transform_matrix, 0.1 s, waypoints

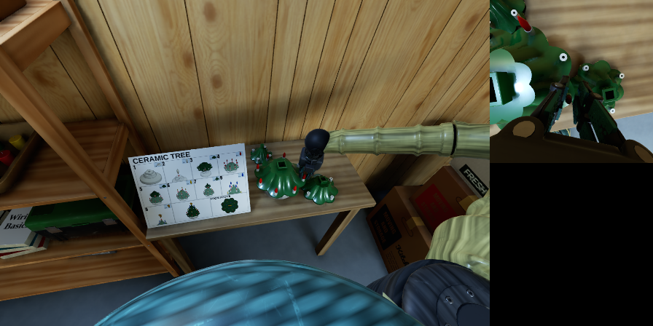R 590 -454 116, 20 -13 -97, -57 -82 -1, 18. Base. Head -19 49. Camera 124 -26 847, 62 -21 -76, -32 -95 0
matrix: 0.798 -0.570 0.196 0.590 -0.555 -0.821 -0.130 -0.454 0.235 -0.005 -0.972 0.116; gripper: 0.018
base: 0.000 0.000 0.000
head: -0.328 0.861

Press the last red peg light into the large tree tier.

matrix: 0.797 -0.570 0.197 0.590 -0.556 -0.821 -0.129 -0.454 0.236 -0.007 -0.972 0.116
head: -0.325 0.860
